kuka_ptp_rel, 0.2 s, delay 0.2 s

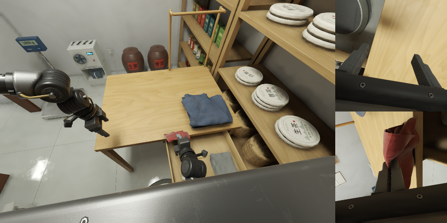R joints -20 2 -47 129 57 -37 58, 379 -109 895, 85 6 -52, -52 -4 -86, 3. L joints 102 40 -124 118 -55 -2 -96, 458 248 960, 3 -14 -99, 99 17 0, 81. Torso joints 817. Base. Head -9 54. Camera 122 -11 1503, 58 -9 -81, -15 -99 0

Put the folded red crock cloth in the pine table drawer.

R: PTP_REL {A1 -0.14, A2 3.29, A3 0.59, A4 1.98, A5 0.75, A6 -1.96, A7 1.77}
L: PTP_REL {A1 0.00, A2 0.08, A3 -0.02, A4 0.00, A5 0.02, A6 0.01, A7 -0.09}
